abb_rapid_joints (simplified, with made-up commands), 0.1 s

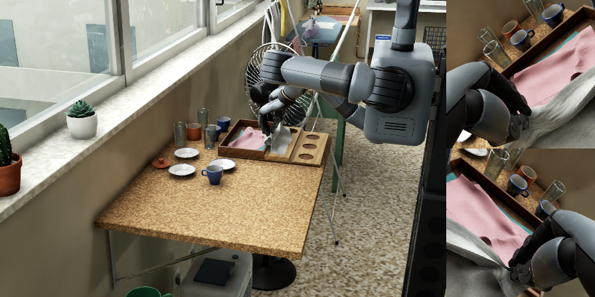R joints -2 15 13 130 26 -95 -2, 465 -347 95, -4 5 -100, 100 8 -4, 0, tips 15 41 124, 24 52 125, 6 52 125, -13 48 121. L joints 97 14 -89 86 -120 72 -82, 460 -185 96, -3 -5 -100, -100 4 3, 0, tips 16 -46 120, 24 -57 124, 6 -55 124, -13 -51 121. Torso joints 736. Base. Camera 91 1618 794, 27 -88 -39, -96 -29 0
T_ROB_R: MoveAbsJ [-2.2,15.2,13.5,129.9,25.8,-95.1,-2.5], v10, fine, tool0;
T_ROB_R: g_MoveTo 0.0;
T_ROB_R: Set_thumb [15.4,41.1,123.8];
T_ROB_R: Set_index [23.9,52.0,125.4];
T_ROB_R: Set_middle [5.6,52.1,124.7];
T_ROB_R: Set_ring [-12.6,47.6,121.0];
T_ROB_L: MoveAbsJ [96.6,14.2,-89.2,85.8,-120.0,72.4,-81.6], v10, fine, tool0;
T_ROB_L: g_MoveTo 0.0;
T_ROB_L: Set_thumb [16.4,-45.7,120.4];
T_ROB_L: Set_index [24.4,-56.9,124.4];
T_ROB_L: Set_middle [5.6,-54.9,124.2];
T_ROB_L: Set_ring [-13.0,-51.5,121.3];
Set_torso [736.2];
Set_base [0.0,0.0,0.0];

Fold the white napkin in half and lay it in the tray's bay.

T_ROB_R: MoveAbsJ [-0.4,15.6,12.1,125.7,24.8,-93.0,-2.5], v200, fine, tool0;
T_ROB_R: Set_thumb [21.9,75.3,106.1];
T_ROB_R: Set_index [22.0,31.3,115.6];
T_ROB_R: Set_middle [5.6,41.1,118.8];
T_ROB_R: Set_ring [-12.7,48.3,120.9];
T_ROB_L: MoveAbsJ [95.1,13.5,-90.0,81.9,-120.2,69.9,-84.2], v200, fine, tool0;
T_ROB_L: Set_thumb [20.4,-68.7,108.4];
T_ROB_L: Set_index [23.5,-39.9,116.1];
T_ROB_L: Set_middle [5.6,-46.7,119.9];
T_ROB_L: Set_ring [-13.0,-50.6,121.3];
